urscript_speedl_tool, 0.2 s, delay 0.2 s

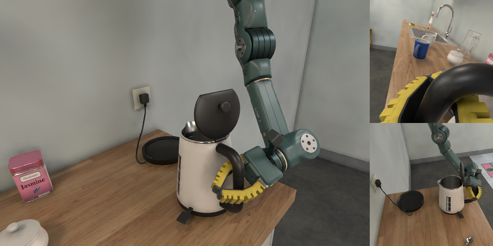R 51 297 337, -88 15 -46, -47 -51 72, 0. Base. Camera 422, -2 40 92, 100 4 0

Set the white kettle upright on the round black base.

speedl(in_tool([0.042, 0.084, -0.019, -0.07, 0.04, -0.04]), a=5)
rq_move(255)
set_base([0.000, 0.000, 0.00])
